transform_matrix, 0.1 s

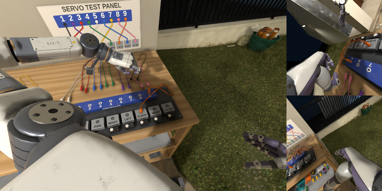R 426 -143 106, -21 82 -53, 98 15 -15, 96, tips 15 -12 123, 21 106 124, 4 106 125, -13 107 122, -28 104 102. L 434 386 140, 45 -12 -89, -36 88 -30, 10, tips 17 -29 106, 18 -65 107, 7 -43 74, -10 -40 66, -22 -39 60. Base. Head 40 50. Camera 109 49 526, 49 41 -77, 64 -77 0
right matrix: 0.043 0.977 -0.208 0.426 0.550 0.151 0.822 -0.143 0.834 -0.149 -0.531 0.106; gripper: 0.096; thumb: 0.015 -0.012 0.123; index: 0.021 0.106 0.124; middle: 0.004 0.106 0.125; ring: -0.013 0.107 0.122; little: -0.028 0.104 0.102
left matrix: -0.818 -0.363 0.446 0.434 -0.457 0.881 -0.121 0.386 -0.349 -0.303 -0.887 0.140; gripper: 0.010; thumb: 0.017 -0.029 0.106; index: 0.018 -0.065 0.107; middle: 0.007 -0.043 0.074; ring: -0.010 -0.040 0.066; little: -0.022 -0.039 0.060
base: 0.000 0.000 0.000
head: 0.696 0.874

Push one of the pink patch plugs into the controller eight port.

left matrix: -0.764 -0.564 0.314 0.449 -0.618 0.779 -0.105 0.408 -0.185 -0.274 -0.944 0.138; thumb: 0.018 -0.029 0.106; middle: 0.007 -0.044 0.074; little: -0.021 -0.039 0.060
head: 0.694 0.873
